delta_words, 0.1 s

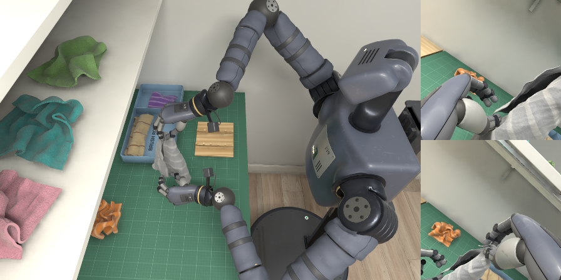R -134 702 584, -34 94 -2, -94 -34 -6, 0, tips 15 43 123, 23 56 125, 6 56 124, -10 43 56, -22 42 51. L -143 875 543, -47 34 81, 86 0 50, 20, tips 15 -29 125, 24 -64 125, 6 -64 125, -9 -40 67, -21 -39 60. Base. Camera 1840, 0 78 63, 100 0 0

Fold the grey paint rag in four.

R right 0t500506498i499496499m500497499r500500500l501499500 L left 5 down 1 away 3t500500500i500500500m500500500r500500500l500500500 B500500500
